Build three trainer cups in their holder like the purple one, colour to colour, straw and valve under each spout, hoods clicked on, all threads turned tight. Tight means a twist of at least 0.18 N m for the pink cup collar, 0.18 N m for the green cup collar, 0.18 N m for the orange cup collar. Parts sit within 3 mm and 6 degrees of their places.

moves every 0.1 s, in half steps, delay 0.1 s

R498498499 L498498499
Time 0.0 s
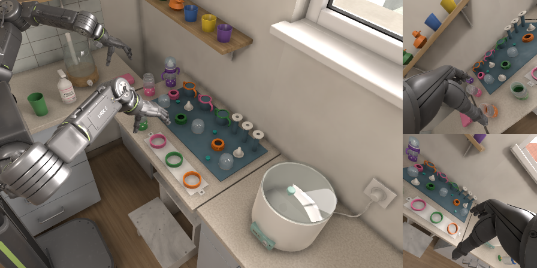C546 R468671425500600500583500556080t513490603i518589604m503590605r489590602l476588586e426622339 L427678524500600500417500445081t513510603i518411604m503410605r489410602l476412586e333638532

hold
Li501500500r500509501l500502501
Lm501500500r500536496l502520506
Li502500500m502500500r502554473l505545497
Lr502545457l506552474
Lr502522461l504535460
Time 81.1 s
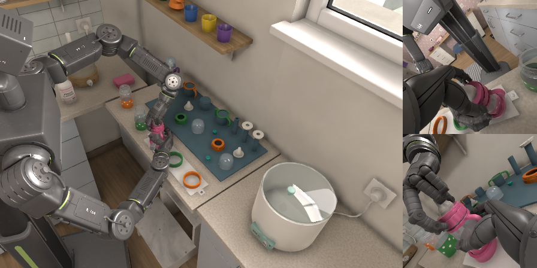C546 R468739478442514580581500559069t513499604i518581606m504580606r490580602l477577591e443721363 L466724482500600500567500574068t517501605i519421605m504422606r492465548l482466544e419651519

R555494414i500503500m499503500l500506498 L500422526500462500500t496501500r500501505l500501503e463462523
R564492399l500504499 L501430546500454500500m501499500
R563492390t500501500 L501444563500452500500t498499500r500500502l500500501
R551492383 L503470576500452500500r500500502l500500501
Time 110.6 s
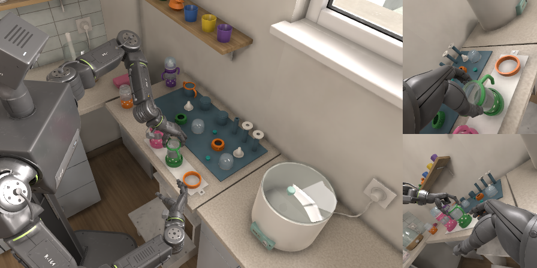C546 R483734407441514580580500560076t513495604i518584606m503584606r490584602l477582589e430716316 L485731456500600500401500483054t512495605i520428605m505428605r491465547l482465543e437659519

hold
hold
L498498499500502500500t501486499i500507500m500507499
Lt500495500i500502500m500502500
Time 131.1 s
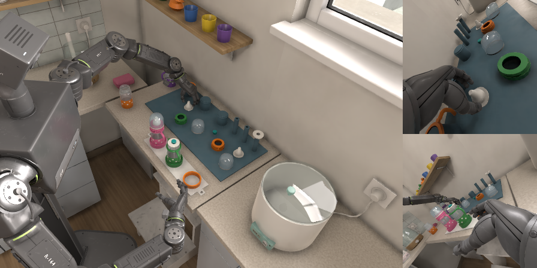C546 R483734407441514580580500560076t513495604i518584606m503584606r490584602l477582589e430716317 L499747542500600500408500540044t512489604i520433605m505432605r492466556l482467550e422664525

L497516498
hold
hold
hold
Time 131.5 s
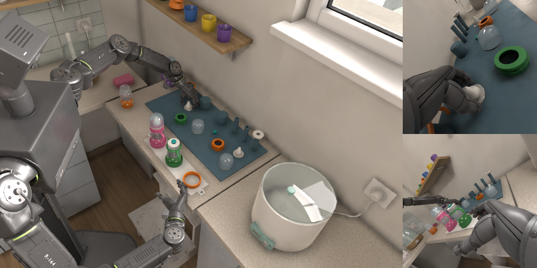C546 R483734407441514579580500560076t513495604i518584606m503584606r490584602l477582589e430716317 L499751542500600500408500540044t512489604i520433605m505432605r492466556l482467550e424666524

hold
hold
L499496497
hold
hold
L498496496
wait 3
Lt500494500i500506500m500505500
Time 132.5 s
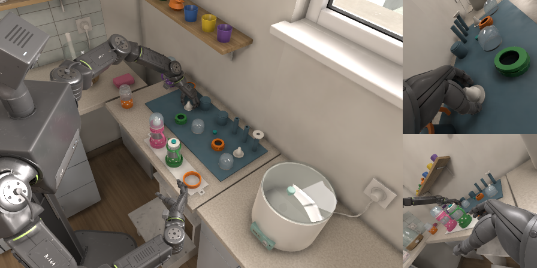C546 R483734407441514579580500560076t513495604i518584606m503584606r490584602l477582589e430716317 L499750541500600500408500540044t512489604i520433605m505432605r492466556l482467550e424666524

L498498499500498500500t500489500i500511500m500511500e498508499
Lt500488500i500512500m500512500
Lt500489500i500512500m500512500
Lt500500499i500502500m501500500
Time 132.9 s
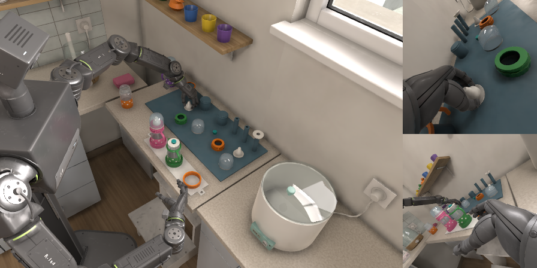C546 R483734407441514580580500560076t513495604i518584606m503584606r490584602l477582589e430716317 L499750541500600500408500539027t512481605i520442606m505441606r492466556l482467550e424667524

L497494498t501495499i499502499m500501499r500500499
L497476493t501489497i499503498m500503498r500500497l500500498
L495454485t502487497i499505498m500505498
L492442466l501500498
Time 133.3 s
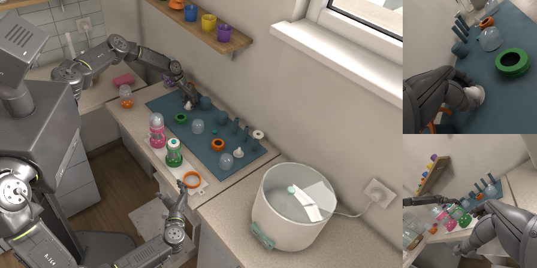C546 R483734407441514579580500560076t513495604i518584606m503584606r490584602l477582589e430716317 L499748541500600500408500539026t513480604i520443605m505441605r492466553l482467548e422665525

L486442441t501487497i499508498m500507498r500500498l501500498
L482448414r500500498
L480452393r500500498l500500498
L477454379
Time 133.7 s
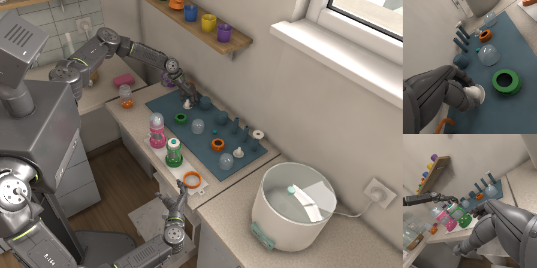C546 R483734407441514579580500560076t513495604i518584606m503584606r490584602l477582589e430716317 L498740531500600501408500539025t513480604i520443605m505442605r492466551l483467547e415661527

L477454372r500500498l500500498
L475454371
L475454371
L475454371r500499498l500499499
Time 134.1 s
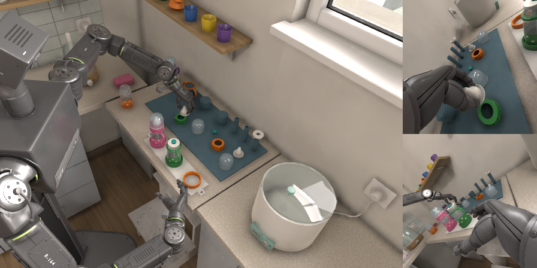C546 R483734407441514579580500560076t513495604i518584606m503584606r490584602l477582589e430716317 L494732510500600501408500539025t513480604i520443605m505442605r492466549l482467545e406659529

L477454372
L477456372
L477456372
L475456371498502499500i499507499r499499499l500499499
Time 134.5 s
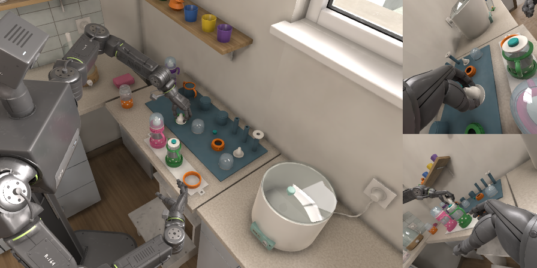C546 R483734407441514579580500560076t513495604i518584606m503584606r490584602l477582589e430716317 L491724488500600501408500539025t513480604i520443605m505442605r492466548l482466544e405658529

L476456374
L476462381
L479468390
L481486409
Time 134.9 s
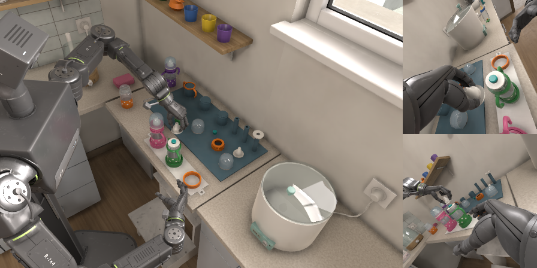C546 R483734407441514579580500560076t513495604i518584606m503584606r490584602l477582589e430716317 L487718467501600500408501540025t513480604i521443606m505442605r491465547l482465543e411658528

L486502431
L490510457
hold
hold
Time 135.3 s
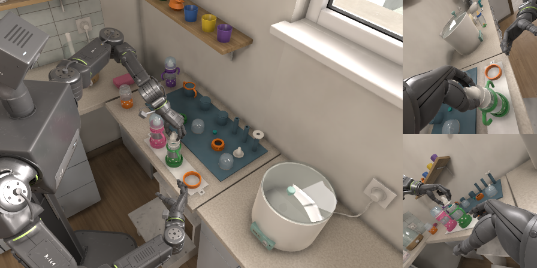C546 R483734407441514579580500560076t513495604i518584606m503584606r490584602l477582589e430716317 L485718456501600500408500540025t513480604i521443606m505442605r491465547l482465543e420660526

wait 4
L498500499
hold
hold
L494506501
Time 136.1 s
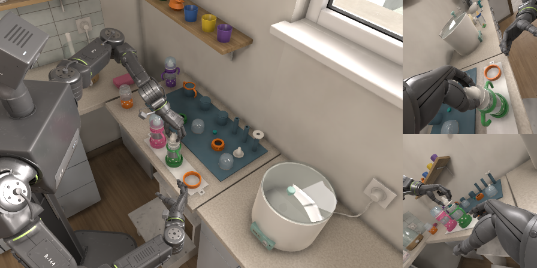C546 R483734407441514580580500560076t513495604i518584606m503584606r490584602l477582589e430716317 L485718456501600500408501540025t513480604i521443606m505442605r491465547l482465543e420660526

L493512503
L493522503
L496526499
L497520498
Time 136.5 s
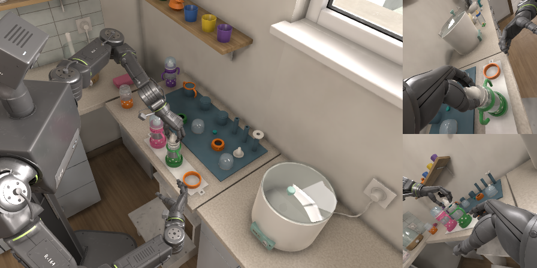C546 R483734407441514580580500560076t513495604i518584606m503584606r490584602l477582589e430716317 L485721456500600500408500540025t513480604i521443606m505442605r491465547l482465543e420661526

hold
hold
hold
R515504517500506500500t500496499i500504499m500504499r500504500l499504498 Lt501494499i499504499m500503499
R535508535500514500500 L498500499500502500500t501500500i500501500m500501500
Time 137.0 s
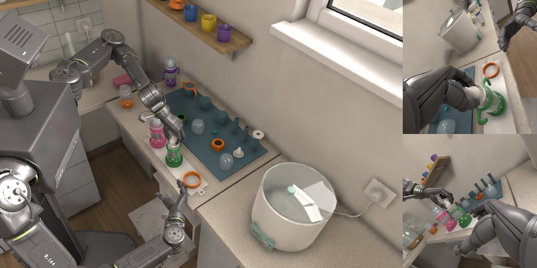C546 R483734407441514580580500560076t513495604i518584606m503584606r490584602l477582589e430716317 L485722456501600500408501540025t513480604i521443606m505442605r491465547l482465543e420661526

R555514558501522498500 Lt500501500i500499500m500499500
R565518572500526500500t500499500i500501500l500502499 Lt500501500i500498500m500498500
R559518585500526500500 Lt500501500i500497500m500497500
R544514589500522500500 L498498503t500502500i500497500m500497500
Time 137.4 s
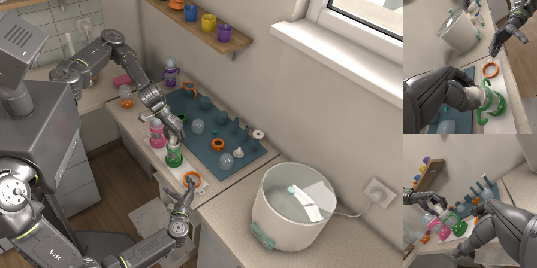C546 R491737415449514585586500551080t513491604i518588605m503587605r490588602l476586587e433718325 L485722456501600500409501540029t513482605i521442606m505441605r491465547l482465543e420661526

R518508586 L500486519t500508500i500490500m500492500r500500502l500500502
R498504575498508499500e511502548 L501470539t500513500i500485499m500488500r500501503l500501503
R489502550e506500528 L505456565t500517500i499483499m500484500r500502504l501503504
R492500523e504498512 L508450586i499487500m500487500r500501505l501502504
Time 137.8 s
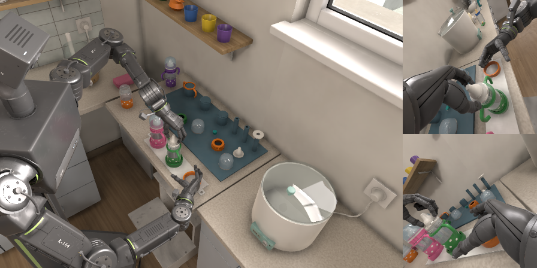C546 R496739431457513589590500543080t513491604i518588605m503587605r490588602l477586587e436719338 L485721459500600500409500541044t513489605i521433606m506433606r491465549l482465544e418660527

Re501500506 L508458596i499493500l500500503
L508474596r500500503l500500502
L508506596
L509534599r500500502l500500501
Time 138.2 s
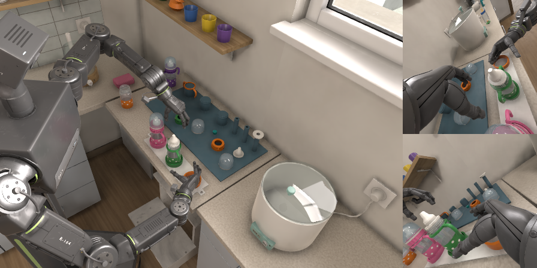C546 R496739434458514590590500543080t513491604i518588605m503587605r490588602l477586587e436719339 L486714475501600500409501541069t513501605i520420606m506420606r491466554l482467548e406657529

Re502498501 L508560601502498501500l500500501e477506502
L508570604
L508574604
L508574604
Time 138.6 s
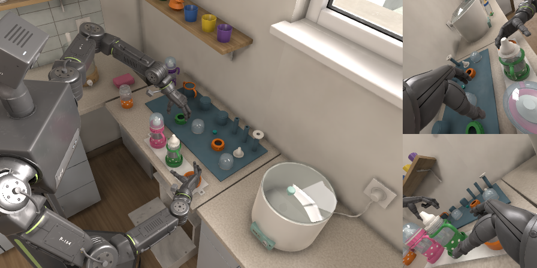C546 R496739434458514590591500542080t513491604i518588605m503587605r490588602l477586587e436719339 L488724495500600499408500540069t513502605i520420606m506420606r491466555l482467550e401657529

L508574601
L507572595
L505570580
L503562557
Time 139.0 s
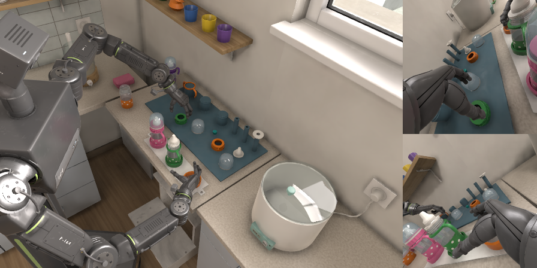C546 R496739434458514590591500542080t513491604i518588605m503587605r490588602l477586587e436719339 L490735510500600499408500540069t513502605i520420606m506420606r491466555l482467550e403658529

L502542533
hold
R497498498
L497498498
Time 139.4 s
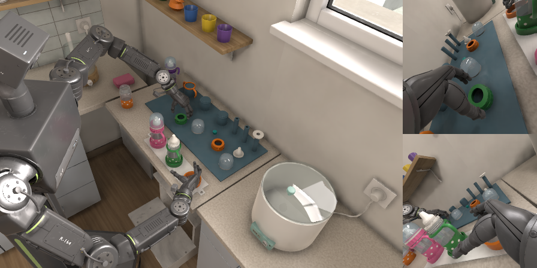C546 R496739434458514590591500542080t513491604i518588605m503587605r490588602l477586587e436719339 L490744518500600500408500540069t513502605i520420606m506420606r491466555l482467550e407660528

hold
hold
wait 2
L498498496
hold
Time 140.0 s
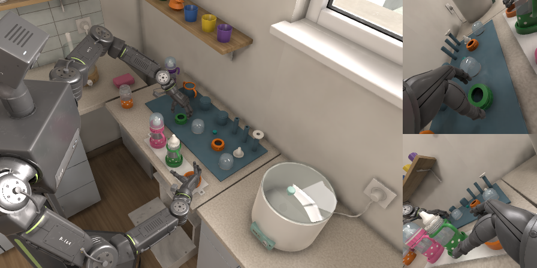C546 R496739434458514590591500542080t513491604i518588605m503587605r490588602l477586587e436719339 L490744518500600500408500540069t513502605i520420606m506420606r491466555l482467550e407660528

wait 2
R486498524 L498524496
R473498552 L498548496
R458500582 L498548499
R453498596
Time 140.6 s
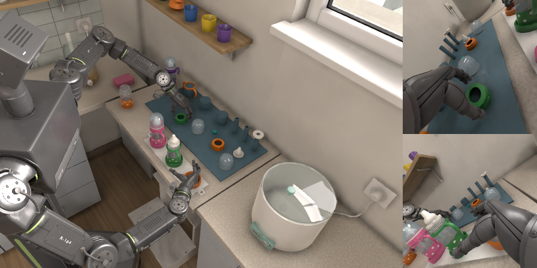C546 R494739437458514590590500543080t513491604i518588605m503587605r490588602l477586587e436719341 L490747517500600500408500540069t513502605i520420606m506420606r491466555l482467550e409660528

R455498590
R461498573e497502544
R476498544e500500529
Re503498514
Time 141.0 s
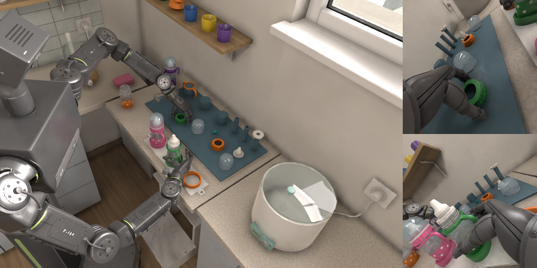C546 R486739454458514590590500543080t513491604i518588605m503587605r490588602l477586587e434721350 L490751518500600500408500540069t513502605i520420606m506420606r491466555l482467550e411661528

hold
hold
hold
R497498498
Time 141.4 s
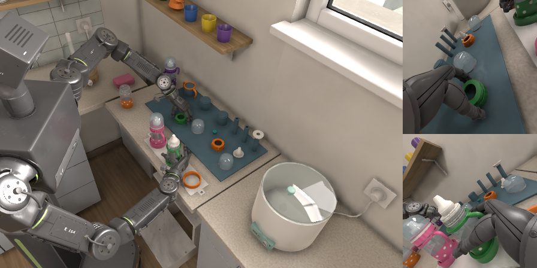C546 R485739455458514590591500542080t513491604i518588605m503587605r490588602l477586587e435721351 L490751518500600500408500540069t513502605i520420606m506420606r491466555l482467550e411661528

hold
hold
R498498496 L498498496
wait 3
Rt500506501i500494501m500493501r500494500l500496502 L497496498500498500500t500495500i500505500m500505500
Rt500511501i500489501m500488501r500489500l500491504 Lt500489500i500510500m500511500
Rt500513500i500489500m500487500r500488500l500491504 Lt500489500i500511500m500511500
R497498498t500510500i500490500m500489500r500488500l500493503 L499498497500498500500t500489500i500511500m500512500
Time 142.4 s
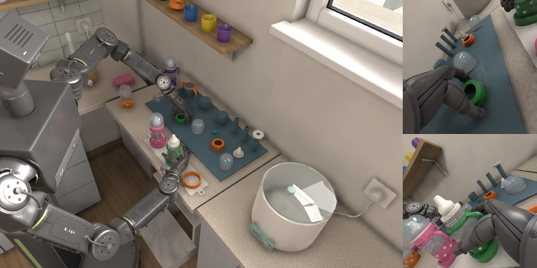C546 R485739455458514590591500542072t513497605i518581606m503582606r490583602l477583589e435721350 L490751518500600500408500539060t513497605i519425606m506425606r491466555l482467550e411661528

Rt500509500i500491500m500488500r500488500l500492502 Lt500496500i500501500m500501499
Rt500512500i500489500m500488500r500488500l500488501 L498494496t501486500i500503500m500505499r500500498l501500499
Rt500501500i500498500m501500500r500498500 L497472493500498500500t501475498i499507500m499508498l501500498
Rt501511499m500500499l500499499 L495446485500496500500t501474497i499510500m499511498r500500497
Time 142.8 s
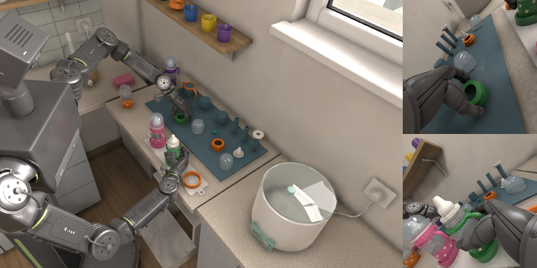C546 R485739455458514590591500542053t513505605i518571606m503571606r490571602l477571592e435721350 L490751518500600500408500538055t513496605i520428606m506428605r491466555l482467550e411661528

Rt501521498i500496500m500498499r500499500 L494424462500492500500t501475496i499512499m500513497l501500498
Rt501527496i500491499m500494499r500497500 L491416437500490500500i499513499r500500498l501500498
Ri500489499m500492499 L491414412500490500500r500500498
Ri499486499m500490499l500499500 L489414397500488500500r500500498l500500498
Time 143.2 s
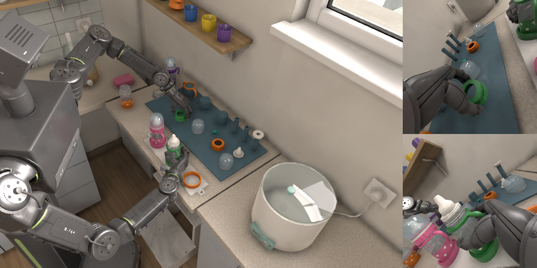C546 R485739455458514590591500543052t513508605i518572606m503573605r489572602l477569591e435721350 L490741513500600500406500535053t513493605i520428606m505428605r492466552l483467547e405659529

L489412390500488500500
Rt501524496 L488412387500488500500m500511498r500500498l500500498
Ri500487499 L488414387500488500500
L487416386500486500500
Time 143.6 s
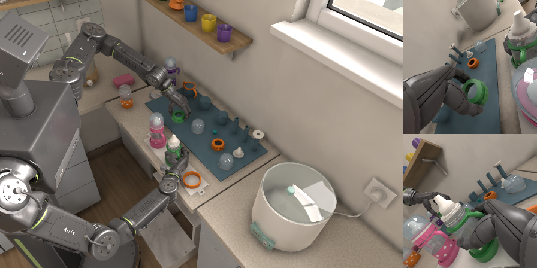C546 R485739455458514590590500543051t513508605i517572606m503572606r489572602l477568591e435721350 L488726495500600500404500529053t513493605i520428606m505429605r492467550l482467545e401657529

L487426379498486499500r500499498l500499499
L486438376498488499500
L487452379498490499500
L487464389499490502500e588502484
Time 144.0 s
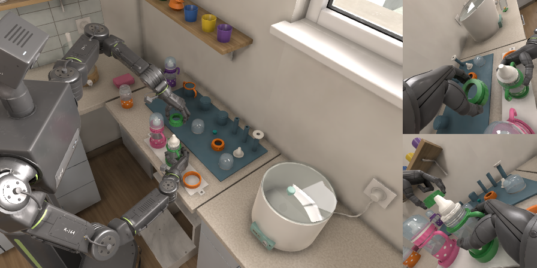C546 R485739455458514590591500543051t513508605i518572606m503572606r489572602l477568591e435721350 L487713475500600500402500521053t513493605i520428606m505429605r492466548l482466544e407657528

L490484410499492502500e581500482
L492506432500494500500e567502482
L493534460500496500500e545508486
L494552480
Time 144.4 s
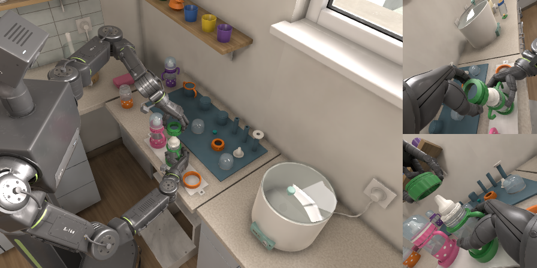C546 R485739455458514590591500542051t513508605i518572606m503572606r489572602l477568591e434720351 L486709459500600500401500516053t513493605i520428606m505429605r492466548l482466544e421658526

L496544492
Rt500525496m501491498
hold
hold
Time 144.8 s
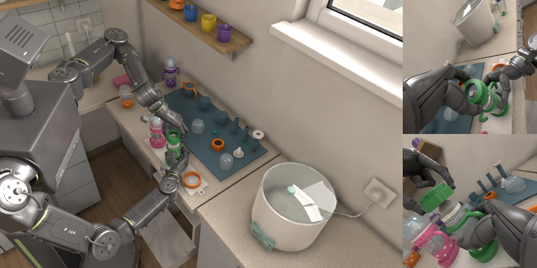C546 R485739455458514590591500543051t513508605i518572606m503572605r489572602l477568591e435721350 L485717456500600500401500515053t513493605i520428606m505429605r492466548l482466544e424660525

hold
L497516501
L498532503
L496538502
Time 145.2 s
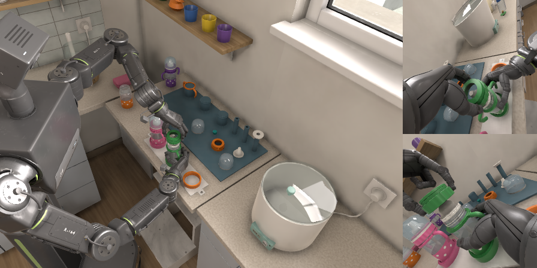C546 R485739455458514590591500543051t513508605i518572606m503572605r489572602l477568591e435721350 L485717456500600500401500515053t513493605i520428606m505429605r492466548l482466544e424660525

L497532501
L497526498
L498524499
hold
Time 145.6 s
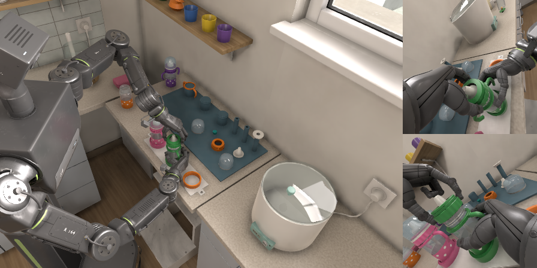C546 R485739455458514590591500542051t513508605i518572606m503572605r489572602l477568591e435721350 L485723457500600500401500515052t513493605i520428606m505429605r492466548l482466544e425661524

L498508499
hold
hold
L498500496500540500500
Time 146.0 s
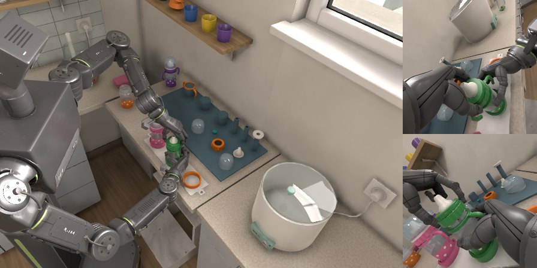C546 R485739455458514590591500542051t513508605i518572606m503572605r489572602l477568591e435721350 L485725457500600500401500515052t512493604i520428606m505430605r492466548l482466544e425662524

L499502497501582503500
L499502497499612502500
L502502497498620499500
L503500495497620498500t504476497m500510499r500499499l500499499
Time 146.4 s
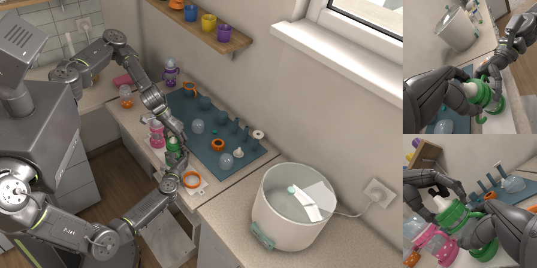C546 R485739455458514590591500542051t513508605i518571606m504572605r489572602l477568591e435721350 L485726457498600501413498549052t512493604i520427605m505429605r492466548l482466544e422661525

L504500493498622499500
L503500492497624501500e560498478
L501500491497626501500
L498498492497626501500
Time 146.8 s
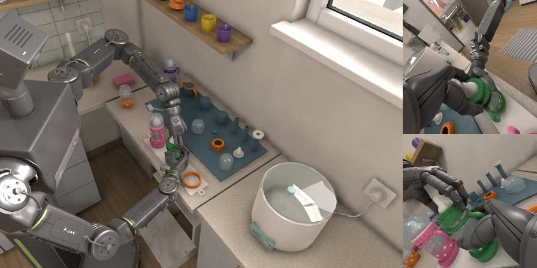C546 R485739455458514590591500542051t513508605i518571606m503572605r489572602l477568591e435721350 L486726457500600501466499594052t514493605i520427605m505430605r492465547l482465543e426660524

L497498491497626501500t500476497r499499500
L495500489499628502500e590506444
L495500489499622502500e592490436
L497498493500590500500e569478450
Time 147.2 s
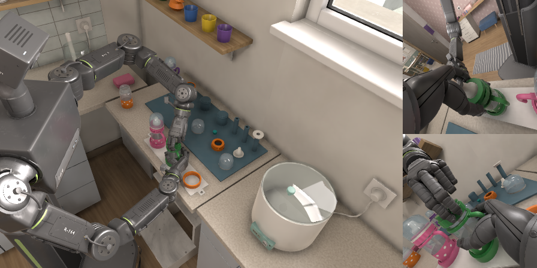C546 R485739455458514590591500542051t513508605i518571606m503572605r489572602l477568591e434721350 L486726456500600500538500592052t514493605i520428605m505430605r491464547l482465543e440662517

L498498496500550500500
hold
hold
hold
